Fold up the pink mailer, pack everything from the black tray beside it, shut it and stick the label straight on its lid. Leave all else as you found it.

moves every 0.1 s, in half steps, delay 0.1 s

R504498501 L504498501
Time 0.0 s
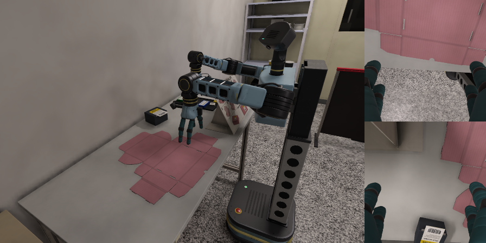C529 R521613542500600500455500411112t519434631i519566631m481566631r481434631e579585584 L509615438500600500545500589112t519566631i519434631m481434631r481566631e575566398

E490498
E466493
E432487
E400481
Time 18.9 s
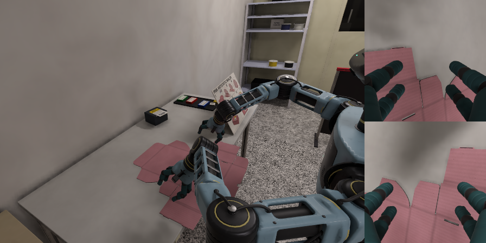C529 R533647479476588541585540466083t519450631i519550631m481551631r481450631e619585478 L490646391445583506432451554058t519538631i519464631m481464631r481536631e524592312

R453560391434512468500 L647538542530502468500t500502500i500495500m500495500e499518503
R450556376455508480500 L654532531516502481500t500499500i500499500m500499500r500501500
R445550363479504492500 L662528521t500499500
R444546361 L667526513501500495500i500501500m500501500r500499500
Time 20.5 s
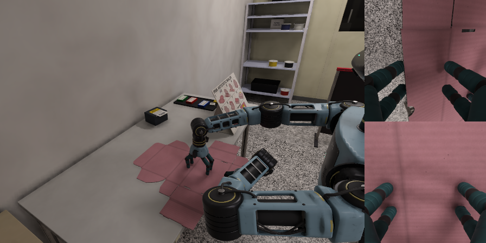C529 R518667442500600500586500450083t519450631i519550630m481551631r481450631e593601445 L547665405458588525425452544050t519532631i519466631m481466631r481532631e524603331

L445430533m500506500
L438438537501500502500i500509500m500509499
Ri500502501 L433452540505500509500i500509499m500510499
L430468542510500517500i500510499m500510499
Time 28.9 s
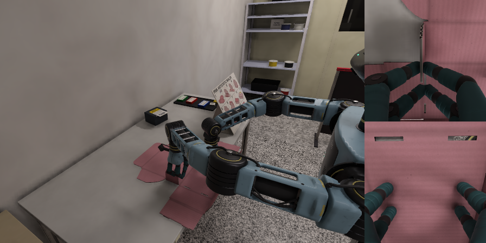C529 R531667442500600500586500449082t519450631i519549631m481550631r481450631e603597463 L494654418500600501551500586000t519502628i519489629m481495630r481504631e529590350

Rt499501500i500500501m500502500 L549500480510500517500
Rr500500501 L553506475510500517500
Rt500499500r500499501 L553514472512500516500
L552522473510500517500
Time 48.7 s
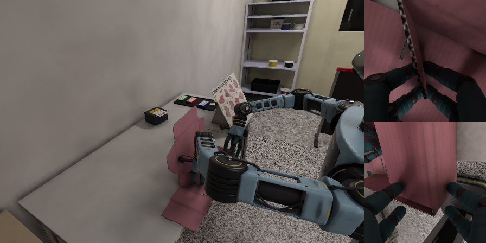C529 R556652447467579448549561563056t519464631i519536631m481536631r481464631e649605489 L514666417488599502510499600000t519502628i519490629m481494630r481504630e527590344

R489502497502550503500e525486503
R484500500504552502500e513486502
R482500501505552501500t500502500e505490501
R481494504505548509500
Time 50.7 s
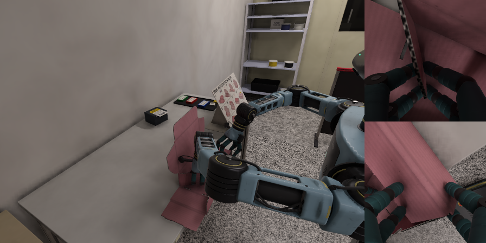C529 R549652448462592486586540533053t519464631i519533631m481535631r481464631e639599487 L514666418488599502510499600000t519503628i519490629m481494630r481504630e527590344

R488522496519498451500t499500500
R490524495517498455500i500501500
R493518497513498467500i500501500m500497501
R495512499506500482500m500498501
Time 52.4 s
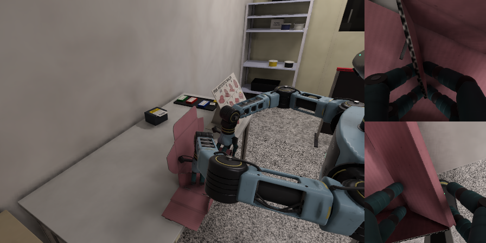C529 R550657449496600496576506565055t519464631i519536632m481535631r481464631e622597480 L514666418488599502509499600000t519503628i519490629m481495630r481504630e527590344

R478502518498452501500
R481502514499462503500t499502500m500501501
Rm500501501
hold
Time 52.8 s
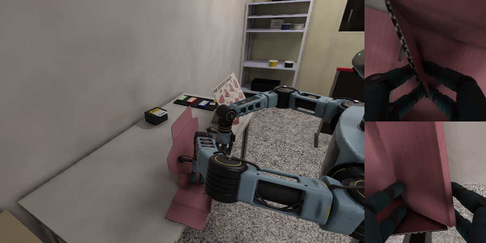C529 R547658452497600494554507584055t519465631i519536631m481535630r481464631e620596479 L513666418488599503509498600000t520502628i519489629m481496630r481505630e527590344

R495502503500496500500t500501500
hold
Ri500500499
Rm500501500
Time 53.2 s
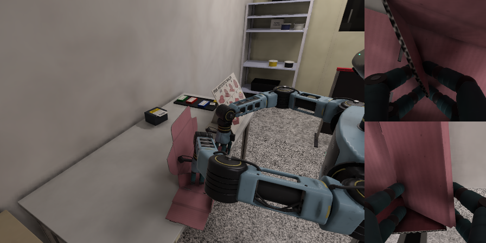C529 R546657452497600494551507586054t518465631i519536631m481535631r481464631e620596479 L513666418488599503508498600000t520502628i519489629m481496630r481505630e527590344

R495502503497498499500t500501500
R495500503486500497500t500501500m500502501
R496498505474502495500t500499500
R499496505464500494500t500499500
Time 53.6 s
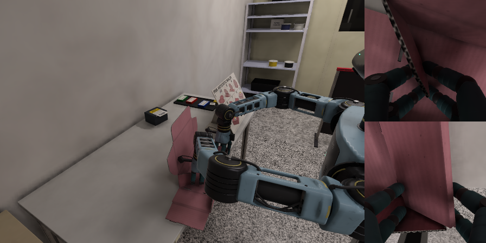C529 R546657452498599490551510586055t518465631i519536631m481535631r481464631e620597479 L513666418488599503508498600000t520502628i519489629m481496630r481505630e527590344

R499496505461498493500m500501500
R499496505460494492500t500501500i500499501
R499496505460490492500
R501498506460488492500
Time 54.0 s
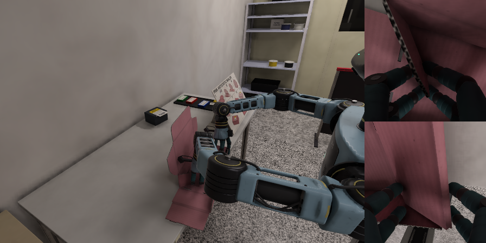C529 R546656452502595468551526582057t518463631i519537631m481536632r481464631e621600479 L513666418488599503508498600000t520502628i519489629m481496630r481505630e527589344

R501498506461488493500i500498500
R502498508461488493500t500502500i500497500
R501496506464488494500
R500498504474492495500m500500499
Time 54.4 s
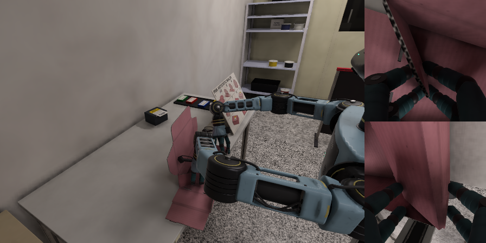C529 R547655454509585448546543578057t518464631i519537631m481537631r481464631e618604477 L513666418488599503508498600000t520502628i519489629m481496630r481505630e527589344

R497498502487494498500t500502500i500497500m500499500
R486500504500494500500
R475502506508494502500i500496500
R472502503521494504500
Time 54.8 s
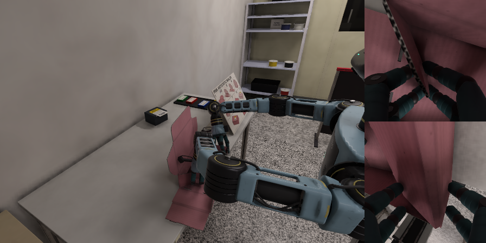C529 R546655454513581442544548576056t518464631i519537631m481537631r481464631e615605474 L513666418488599503508498600000t520502628i519489629m481496630r481505630e527589344

R477502500531494509500
R484504496539494511500t501502500
R488508496542496515500i500496499
R488508496542496515500
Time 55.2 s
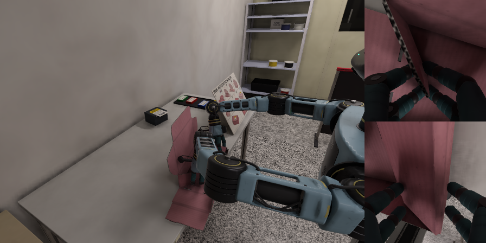C529 R543656455510590457539536585054t519465631i519536631m481536631r481464631e613602473 L513666418488599503509498600000t520502628i519489629m481496630r481505630e527589344

R490510495542498515500
R488508496542500515500
R490510495539500514500t500501500i500499500
R491506496527500509500
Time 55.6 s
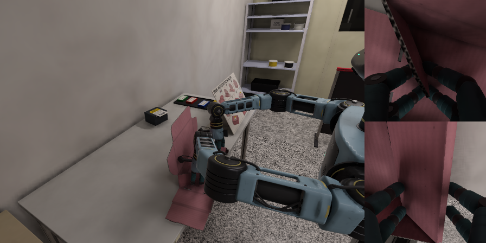C529 R541657455504597478536520591052t519465631i519534631m481536631r481464631e615599475 L513666418488599503509498600000t520502628i519489629m481496630r481505630e527589344

hold
Rt499500500
R499502498i500499500
Ri500499500
Rm500499500r500501500
R498506501503500501500t500503499i500495499m500495499r500505499
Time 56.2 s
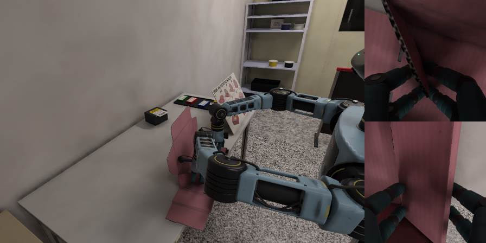C529 R540658455499599489535510593053t518465631i519534631m481536631r481464631e615597475 L513666418488599503509498600000t520502628i519489629m481496630r481505630e527589344

R496512505507500500500t500508499i500488498m500488498r500512498
R494518509512500500500t500510498i500484497m500485497r500515497
R494518509512500500500t500509499i500485498m500486498r500514498
R494518506512500500500t500510498i500483497m500485497r500514497
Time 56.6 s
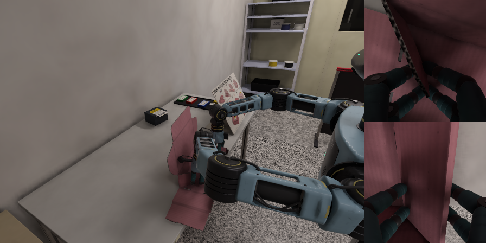C529 R540659455499600492535508593046t518469630i519531630m481531631r481470630e615597475 L513666418488599503509498600000t520502628i519489629m481496630r481505630e527589344

R496518505t500510498i500484497m500486497r500514497
R496518505506500499500i500485496m500486496r500515496
R497520507t501510498i500484496m500486497r500517496
R498522508504500500500t501511498i500483495m500484496r500518496
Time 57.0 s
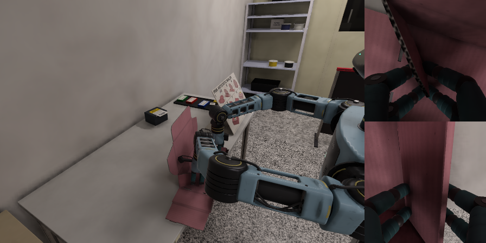C529 R540660456499600497535503594036t518473630i519525630m481525630r481473630e614597475 L513666418488599503509498600000t520502628i519489629m481496630r481505630e527590344

R499524510t500512497i500482495m500483495r500519495
R499524510i500481494m500482495r500520494
R500526512t500513497i500480494m500482494r500521494
R499526514t500514496i500479493m500481494r500523493
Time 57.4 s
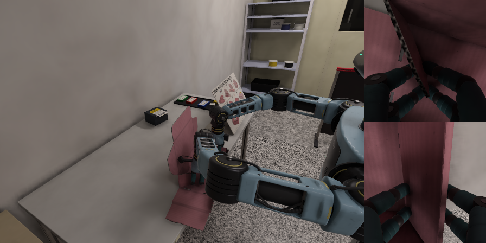C529 R540660457499600499535501594034t518473630i519524629m481523629r481473629e614597475 L513666418488599503509498600000t520502628i519489629m481496630r481505630e527590344

R499528514t500515496i500479492m500480493r500524492
R500528516t500516496i500478492m500479493r500526492
R500528516502500496500t501517495i500477491m500479492r500527491
R501526518t501518495i500476491m500478492r500528490
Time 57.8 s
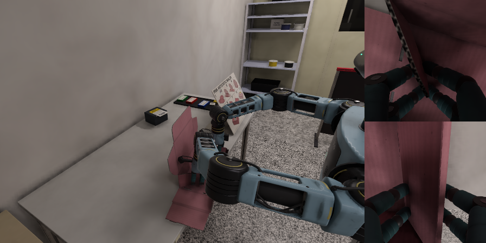C529 R540660457498600498535502594033t518473630i519522629m481522629r481473629e615597475 L513666418488599503509498600000t520502628i519489629m481496630r481506630e527590344

R502526520t500519494i500476490m500477491r500530489
R502526520
R504526521
R504524521
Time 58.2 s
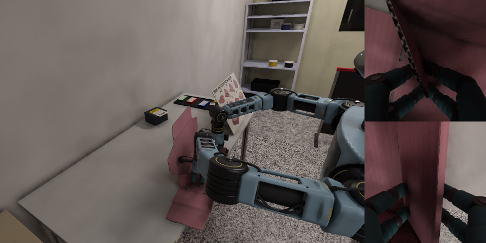C529 R540660457499600498535502594032t518472630i519520628m481520628r481472629e615598475 L513666418488599503509498600000t520502628i519489629m481496630r481506630e527590344

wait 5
R502524520
hold
R501522518
R504516507503504498500
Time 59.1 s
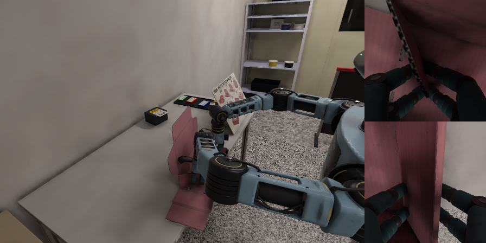C529 R541661458499600497535503594032t518471630i519519628m481519628r481471629e615598475 L513666417488599504509498600000t520502628i519489629m481496630r481506630e527590344

R507508496502508499500
R516506488500516500500
R528506481500520500500
R537506475500524500500i500477490m500476490
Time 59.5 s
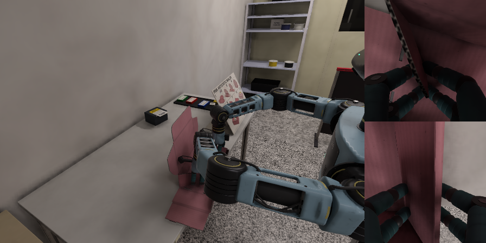C529 R542660457498600497540503592032t518472630i519520629m481521629r481473629e616597476 L514666418488599503509498600000t520502628i519489629m481496630r481505630e527590344

R536506474501524497500
R525506480501520497500i500475489
hold
hold
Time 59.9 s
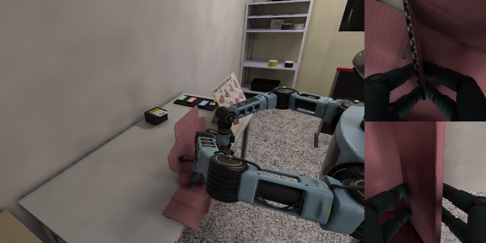C529 R547660454498600498550503587032t518473629i519521629m481522629r481474629e619597479 L515666418489599502510499599000t519502628i519490629m481496630r481505630e527590344

Rm500474489r500528490
hold
hold
R497502499500500500500
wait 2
